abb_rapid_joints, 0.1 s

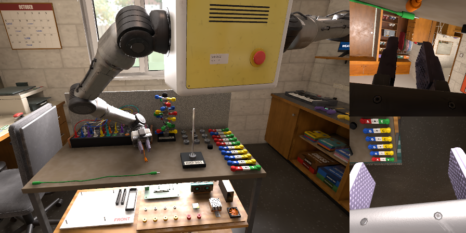R joints 124 84 -112 125 99 -98 40, 366 -420 471, 0 0 -100, 0 -100 0, 94. L joints 43 40 -92 84 105 -92 50, 271 222 63, -86 -14 -50, 16 -99 0, 25. Torso joints 509. Camera -514 268 528, 91 -23 -36, -25 -97 -1
T_ROB_R: MoveAbsJ [124.2,84.4,-112.1,124.6,99.4,-98.0,40.2], vmax, fine, tool0;
T_ROB_R: g_MoveTo 94.0;
T_ROB_L: MoveAbsJ [43.3,39.6,-91.7,83.5,105.2,-92.2,49.8], vmax, fine, tool0;
T_ROB_L: g_MoveTo 25.4;
Set_torso [509.0];

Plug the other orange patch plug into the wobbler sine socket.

T_ROB_L: MoveAbsJ [42.8,39.3,-91.5,82.3,105.2,-91.6,49.3], vmax, fine, tool0;
